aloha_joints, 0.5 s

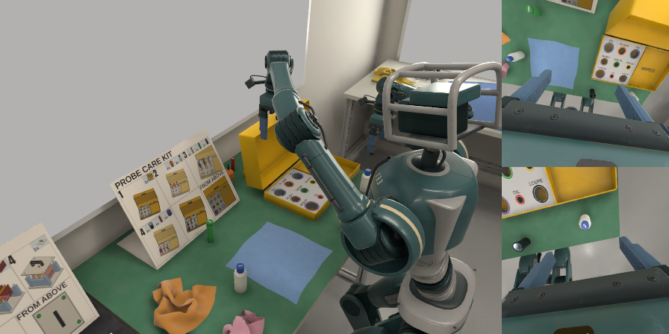R joints 77 91 -47 134 -69 111 -134, 267 -346 1022, 1 0 -100, 2 -100 0, 110. L joints 133 2 -113 58 -43 98 -130, 480 2 1163, 0 0 -100, 0 -100 0, 110. Torso joints 331. Base. Camera -108 932 1753, 49 -67 -56, -81 -59 0
[2.325, 0.031, -1.968, 1.008, -0.759, 1.714, -2.262, 1.00, 1.346, 1.580, -0.828, 2.345, -1.200, 1.929, -2.334, 1.00, 0.331, 0.000, 0.000, 0.000]

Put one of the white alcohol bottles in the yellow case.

[2.347, 0.208, -1.978, 1.271, -0.796, 1.629, -2.216, 0.92, 1.278, 1.634, -0.888, 2.389, -1.274, 1.818, -2.368, 0.89, 0.331, 0.000, 0.000, 0.000]
